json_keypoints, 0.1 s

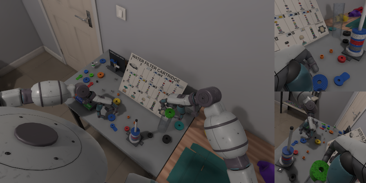R 571 -232 248, -13 5 -99, 39 92 -1, 30, tips 24 24 136, 24 92 136, 9 56 79. L 544 138 39, -36 -30 -88, -64 76 0, 34, tips 24 -21 139, 24 -95 140, 9 -54 93. Base. Camera 69 -169 1063, 57 15 -81, 31 -95 4
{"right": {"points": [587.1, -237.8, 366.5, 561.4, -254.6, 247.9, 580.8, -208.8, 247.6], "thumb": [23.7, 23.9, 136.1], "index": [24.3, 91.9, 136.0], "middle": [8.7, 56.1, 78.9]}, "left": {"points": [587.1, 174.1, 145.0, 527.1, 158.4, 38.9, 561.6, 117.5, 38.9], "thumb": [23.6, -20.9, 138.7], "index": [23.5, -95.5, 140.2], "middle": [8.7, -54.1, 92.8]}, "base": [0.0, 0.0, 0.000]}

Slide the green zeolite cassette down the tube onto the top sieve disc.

{"right": {"points": [561.7, -195.3, 378.1, 536.7, -203.0, 259.8, 549.7, -171.5, 259.9], "thumb": [24.1, 27.1, 135.5], "index": [25.3, 88.1, 135.2], "middle": [8.8, 56.2, 79.0]}, "left": {"points": [586.8, 174.1, 145.3, 526.7, 158.5, 39.1, 561.4, 117.4, 39.1], "thumb": [23.6, -21.6, 139.3], "index": [23.5, -95.7, 140.2], "middle": [8.7, -54.1, 92.9]}, "base": [0.0, 0.2, 0.000]}
